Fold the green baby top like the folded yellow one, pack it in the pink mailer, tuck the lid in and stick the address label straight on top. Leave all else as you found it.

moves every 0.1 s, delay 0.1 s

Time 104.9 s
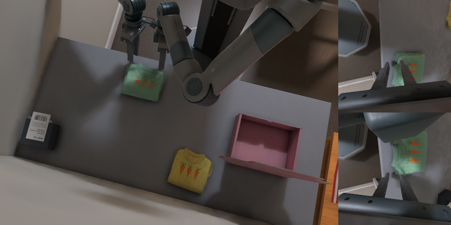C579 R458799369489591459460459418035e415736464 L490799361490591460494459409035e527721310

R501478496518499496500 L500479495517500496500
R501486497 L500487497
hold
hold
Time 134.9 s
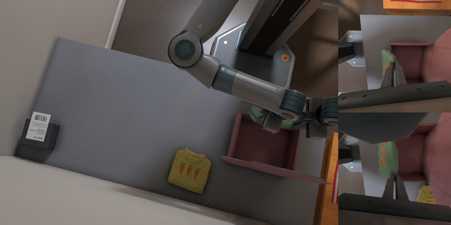C579 R586766293500600499463499407007e512699335 L618765288499600499493499400007e690652283

R499506490 L498508485500488500500
R498507490 L498509485500488500500
R498508491500500500500 L498510486500488500500
R497509490 L497511487500489500500
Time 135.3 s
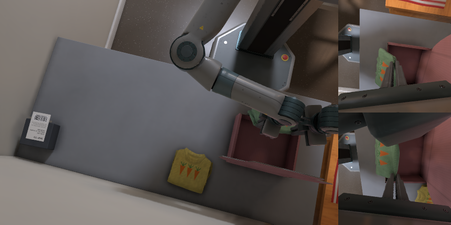C579 R585768289500600500463500407007e513699334 L617767283500600499506499400007e689654282

R498511489499500500500 L496513486499492500500
R497512488497499501500 L496514486497495501500
R497515488496499501500 L496517486496497501500
R496518487495500501500 L497518486495498501500e491512499
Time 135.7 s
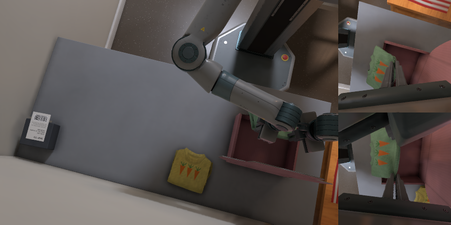C579 R584772286500600499463499407007e514701334 L616772278500600499517499401007e687658282

R496521487495500501500 L496520486495498501500e491514499
R497522486495500501500 L496521486494498502500e492515499
R496523486495500501500 L497523487495498502500e493518499
R497523486495500501500 L497522487495499502500e492517500
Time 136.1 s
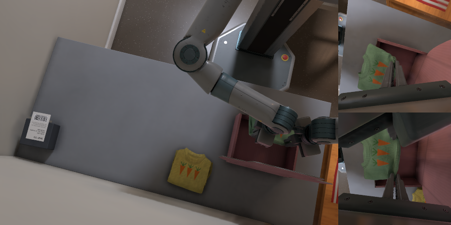C579 R583779281498600494463494407007e515704335 L614779273499600493519494402007e685662281

R496521487494500501500e505511500 L497521487495498502500
R497519487495500501500 L497519488495499501500
R497511491496500501500 L498511492496499501500
L499506496
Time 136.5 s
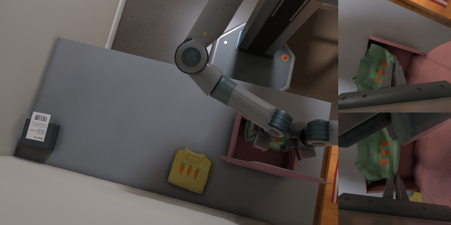C579 R582786276497599488463488408007e517708335 L613786268497599488521489403007e682667281

hold
R501499501
hold
hold
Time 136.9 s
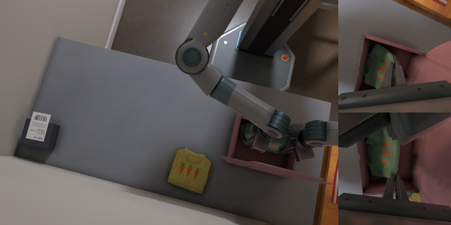C579 R581788275497599487463486408007e517708335 L613788267497599486521487403007e682668281

hold
R499504497498500501500 L499504497498501500500
R498510492496500501500 L498509492496503500500
R497514488494500502500 L497514489494504500500
R497515487493500502500 L497515487493505501500
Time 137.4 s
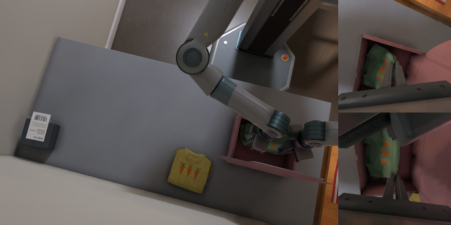C579 R581790273496599484463484408007e517709335 L612790265496599484520485403007e681669281

R497514487493500502500 L497514487493505501500
R497513488493500502500 L497513487493505501500
R497512488493500502500 L497512488493505501500
R497511489493500502500 L497511488493505501500
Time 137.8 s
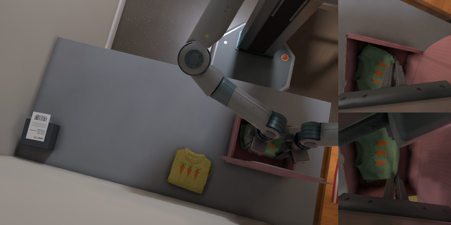C579 R580795268494597477464476410007e519712336 L611795260494597476514477404007e679673281

R497511489494500501500 L497510489493505500500
R497510489494500501500 L497510490494505500500
R497510490495500501500 L497510491494505500500
R497509490495500501500 L498509490495504500500
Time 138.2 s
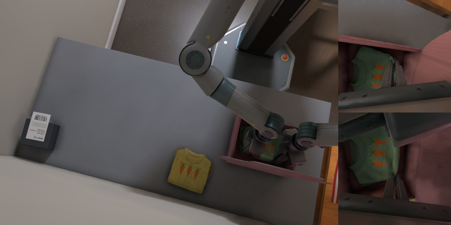C579 R579799264492595471464470412007e520715337 L610799256493595470509471405007e678676282

R498508491495500501500 L498508490495504500500
R498507491495500501500 L498508491495504500500
R498507491495500502500 L498507491495505500500
R498506492495500502500 L498506492495504500500
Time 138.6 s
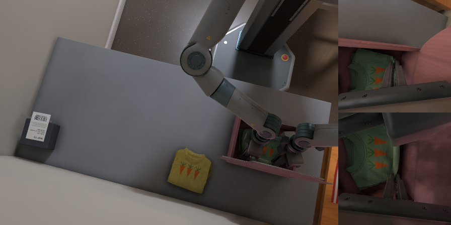C579 R578802261491593466464465413007e521717337 L609802253491593465504465406007e676679282

R499504495 L499503494496503500500
hold
L500500500
hold
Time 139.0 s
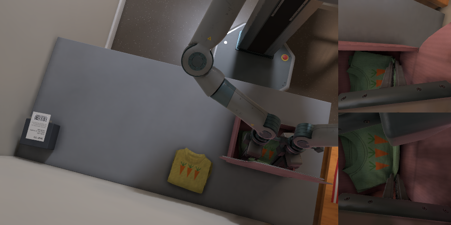C579 R577804259490592462465461415007e522718337 L609804251490592462501462408007e676681282

hold
hold
hold
L501499500
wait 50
R500500500 L500500500
R500500499500500500506 L500500500500500500506
hold
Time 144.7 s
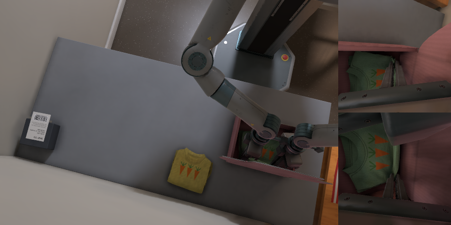C579 R577804259490592462465461415007e522718337 L609804251490592462501462408007e676681282

R500500499500500500506 L500500500500500500506
L500500500
R500499499 L500499499
R500497499 L500497499
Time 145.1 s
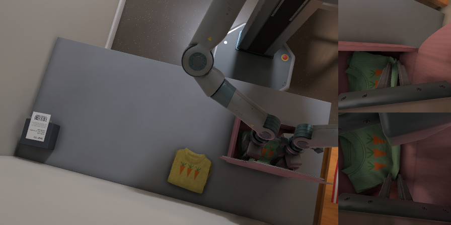C579 R577804259490592462465461415019e522718337 L609804250490592462501462408019e676682282

R499495499 L500494499
R499490499 L500490499
R499486499 L500486499
R500482499 L500482500
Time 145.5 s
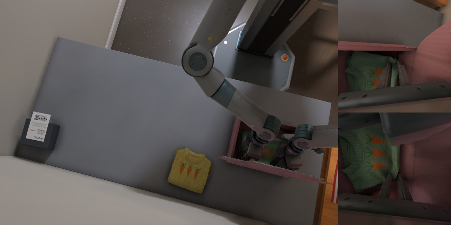C579 R577803258490592463465462415019e522718337 L609803250490592462501462408019e676681282

R501480500 L500480501
R501479502501500500500 L501479503501497500500
R501478505502500499500 L502478504502494501500
R501476508503500499500 L503476507504491502500
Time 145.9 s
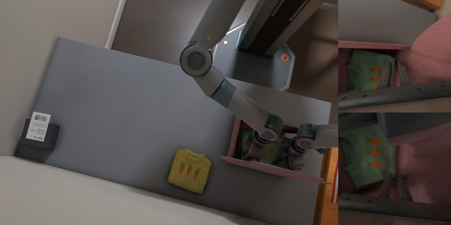C579 R577797258490592463465461415019e520715336 L608797250490592462501462408019e677676282

R500475511503500499500e493484497 L505475510504491503500
R501473513503500499500 L505473512504491503500
R500472514503500500500 L507473514504491503500
R501472515503500499500 L508473514504493501500
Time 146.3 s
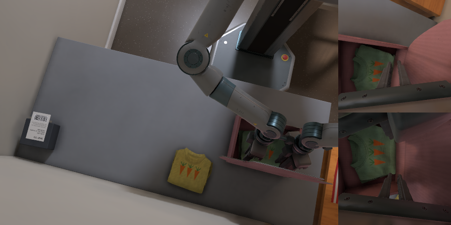C579 R577789260491593466464465413019e517710336 L609789252491593465512466407019e680670281

R499472515504500499500 L509473514504496500500
R497473517504500499500 L510472514504499499500
R495472518505500499500 L513472513505500499500
R494471520505500499500 L515471514505500499500
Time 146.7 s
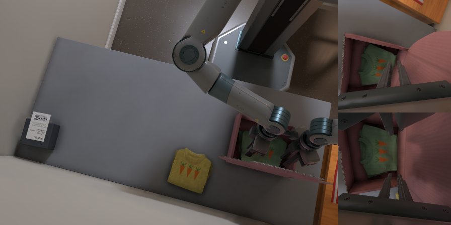C579 R577780265492595469464468412019e514705336 L612780256492595468518470406019e684663281

R493471521505500499500 L517471514505500499500
R491471522505500499500 L519470515504500499500
R491472522504500499500 L519472515504500499500
R493479516 L514480511503500499500
